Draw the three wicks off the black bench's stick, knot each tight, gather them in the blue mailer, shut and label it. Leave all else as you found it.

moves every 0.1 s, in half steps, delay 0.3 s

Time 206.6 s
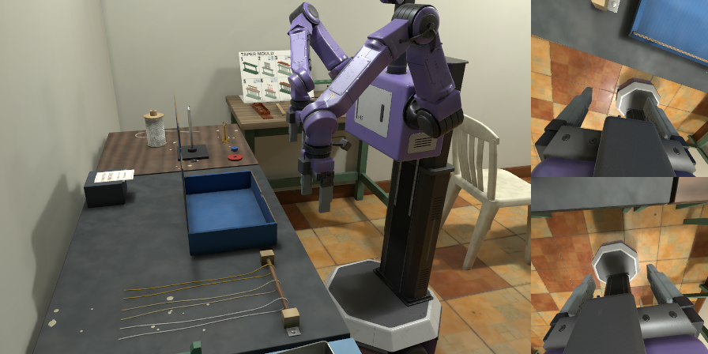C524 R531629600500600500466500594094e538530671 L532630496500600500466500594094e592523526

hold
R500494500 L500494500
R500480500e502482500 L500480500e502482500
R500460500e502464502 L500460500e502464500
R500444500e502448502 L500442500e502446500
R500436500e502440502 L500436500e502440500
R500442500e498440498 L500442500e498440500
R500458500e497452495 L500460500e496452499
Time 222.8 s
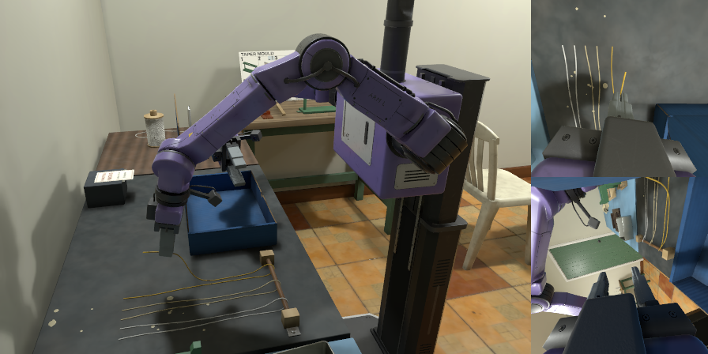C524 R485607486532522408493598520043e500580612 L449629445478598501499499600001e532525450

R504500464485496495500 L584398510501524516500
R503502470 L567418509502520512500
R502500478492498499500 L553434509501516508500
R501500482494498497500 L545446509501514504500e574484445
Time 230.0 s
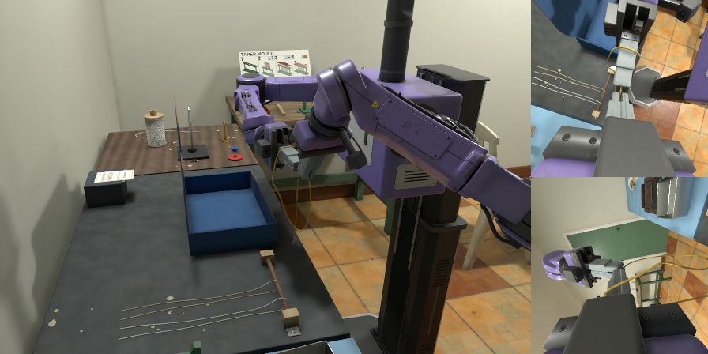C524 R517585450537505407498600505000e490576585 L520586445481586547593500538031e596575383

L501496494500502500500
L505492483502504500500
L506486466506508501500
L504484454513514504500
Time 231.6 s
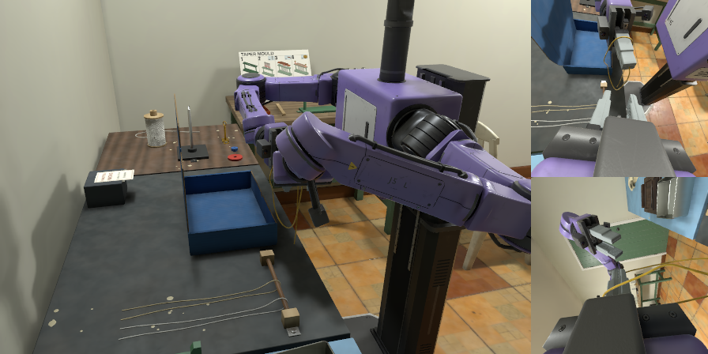C524 R517585450537505407498600505000e490576585 L514587433505560580600496497032e592573382

L476532500537534496500
L476532500535532496500
L480526499529528497500
L484520499523522498500
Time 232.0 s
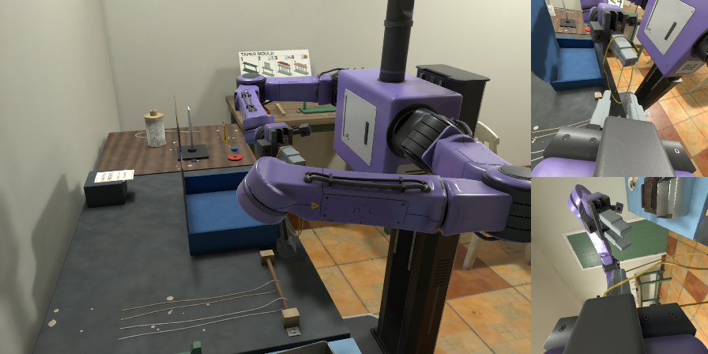C524 R517585450537505407498600505000e490576585 L510592433522542588597497477032e580568382

L490514500514514500500
hold
L498502500504502501500
hold
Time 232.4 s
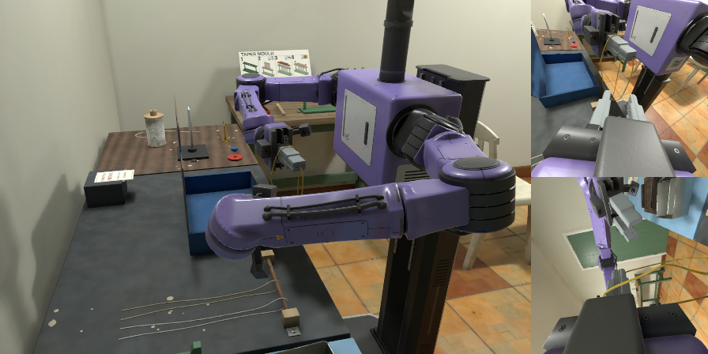C524 R517585450537505407498600505000e490576585 L507596433536528589593499463032e569566384

hold
hold
hold
hold
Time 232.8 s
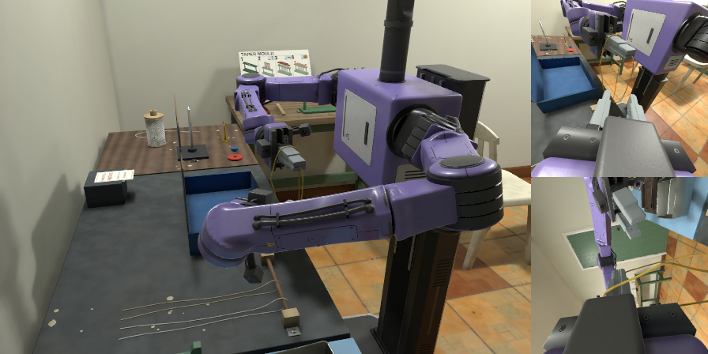C524 R518585450537505407498600505000e490576585 L507597433537526589592501461032e568566384

hold
hold
hold
hold
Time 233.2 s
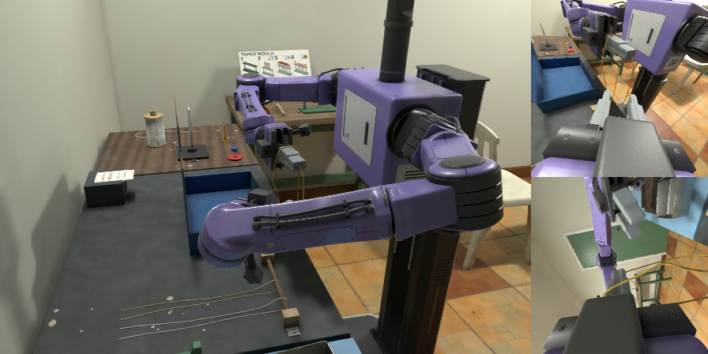C524 R517585450537505407498600505000e490576585 L507597433537526589592501461032e568566384

hold
hold
hold
hold
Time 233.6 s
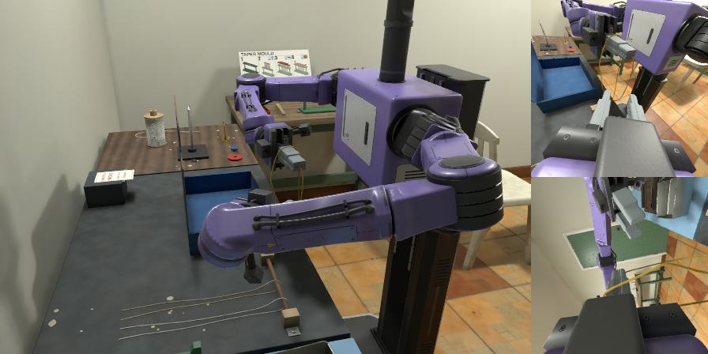C524 R517585450537505407498600505000e490576585 L507597433537526589592501461032e568566384

L505504519500500500495
L508510538
L515518569
L520524590
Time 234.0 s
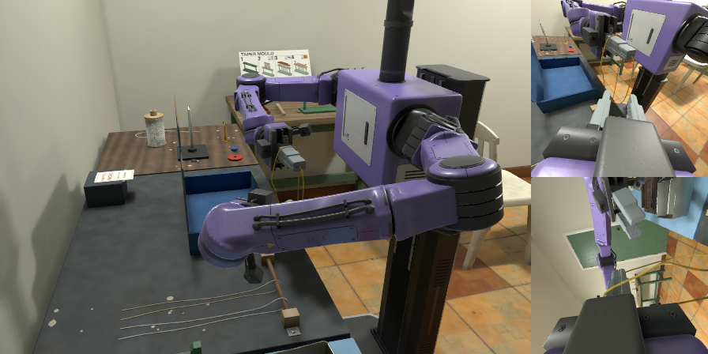C524 R517585450537505407498600505000e490576585 L507597433537526589592501461032e568566384

L526528602
L530528602
L533526595500500500500
L535524585
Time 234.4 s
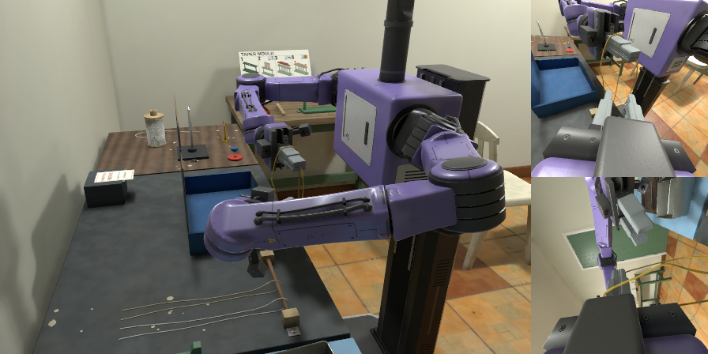C524 R517585450537505407498600505000e490576585 L509599442538526589592500461027e569567384

L534522575
L532520566
L530518562
L529518559
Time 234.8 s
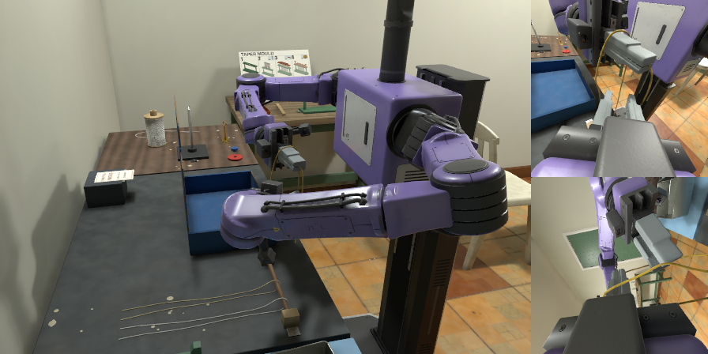C524 R517585450537505407498600505000e490576585 L514603456538526589592500460027e570568384

L524514553
L519512542
L512508526
hold
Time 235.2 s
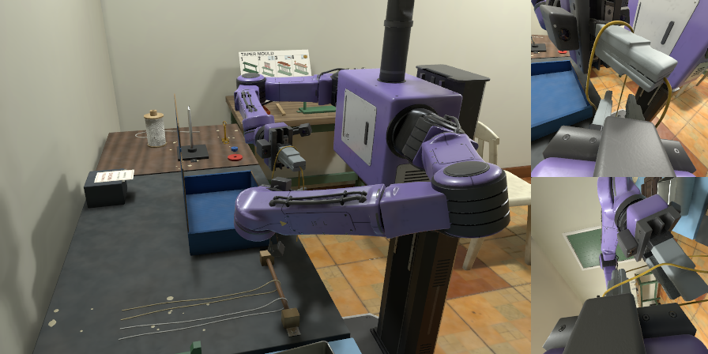C524 R517585450537505407498600505000e490576585 L518606466538526589592500461027e570569384

hold
L502500502
hold
hold
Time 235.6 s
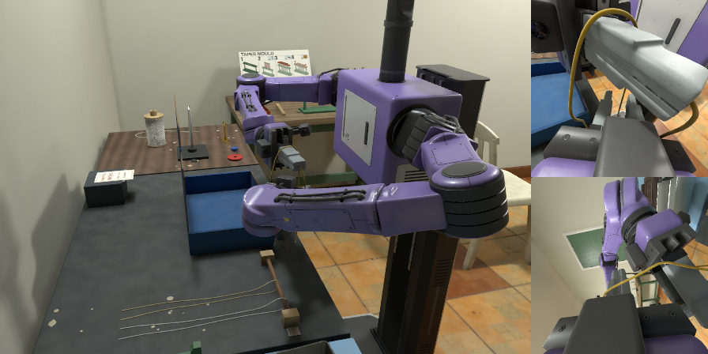C524 R517585450537505407498600505000e490576585 L520607470538526589592500461027e570569384

hold
hold
L500500500500500500473
hold
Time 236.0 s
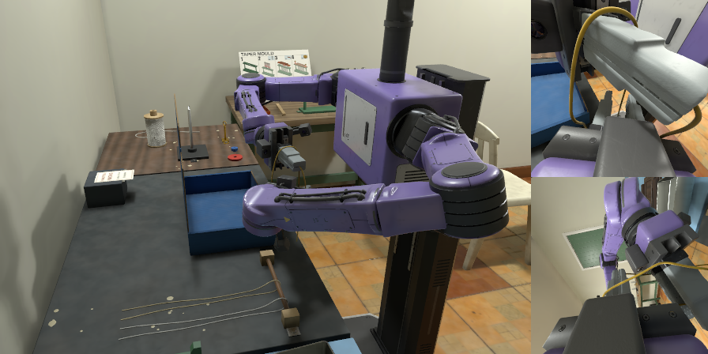C524 R517585450537505407498600505000e490576585 L520607470538526589592500461027e570569384

hold
hold
hold
hold
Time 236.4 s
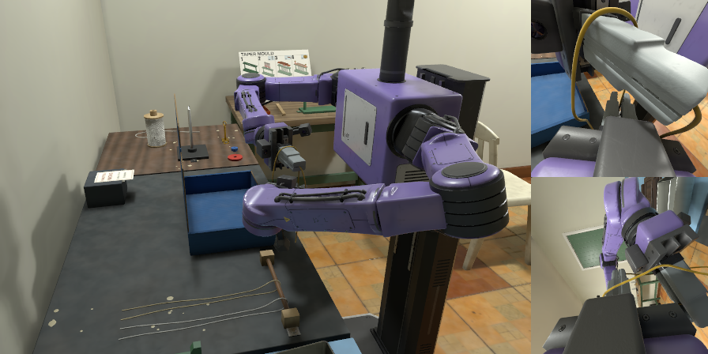C524 R517585450537505407498600505000e490576585 L520607470538526589592500461000e570569384

hold
hold
hold
L494496487
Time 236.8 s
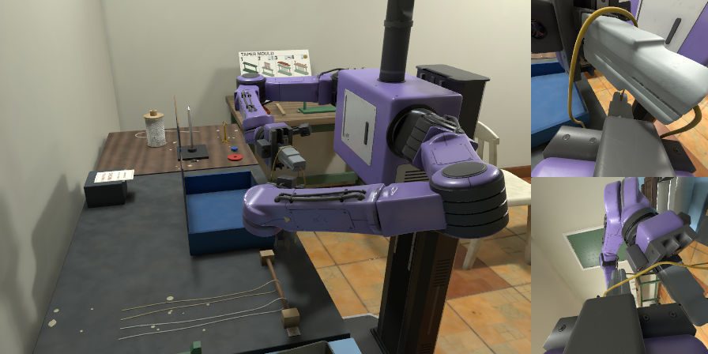C524 R517585450537505407498600505000e490576585 L520607470538526589592500461000e570569384

L487490469
L473482441
L461474415
R499500504 L453468393500498500500
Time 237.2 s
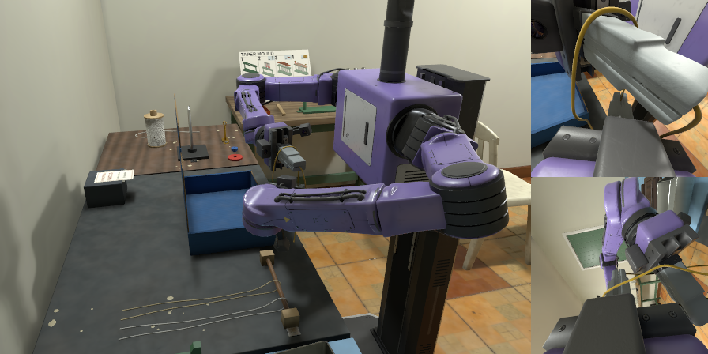C524 R517585450537505407498600505000e490576585 L520607470538526589592500461000e570569384

R499498508504500501500 L448466382498496500500
R494494523512502504500 L454468387496490501500
R490490539521504508500 L464472397491482503500
R484486560531506511500 L478476411488474502500
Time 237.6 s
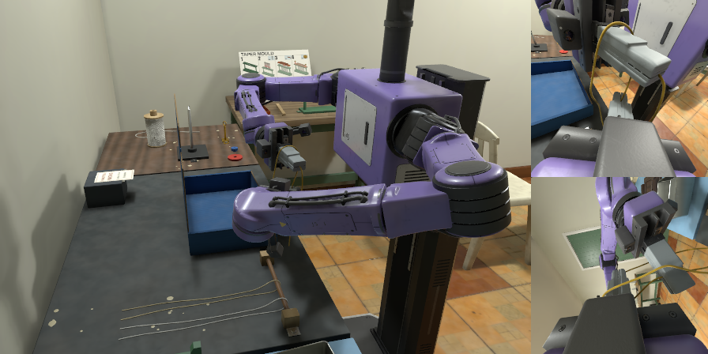C524 R517585450537505407498600505000e490576585 L514604457537526589592500461000e571568384

R479482576540508515500 L488480423485466504500
R475480587546508518500 L493484430483460503500
R473478593548510518500 L497486435483458503500
R467482600544510515500 L496488440483458503500
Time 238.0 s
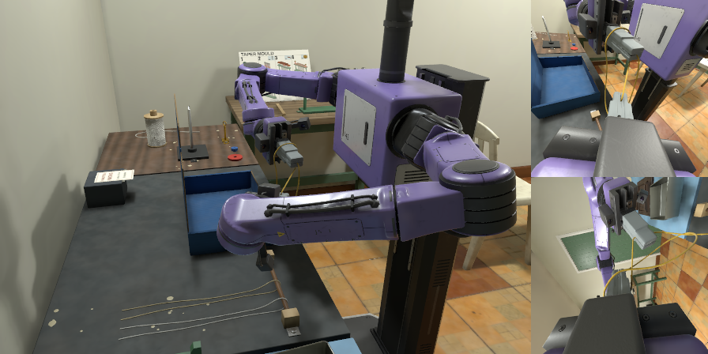C524 R516583456535516408495599515000e493560591 L509600442529530591595500470000e576568383

R462488605540510513500 L496488449483462503500
R456500616531508509500e581436576 L496490461486468502500
R449510625523508508500e569476588 L494490473488476500500
R445520635515506505500 L495490481492480501500
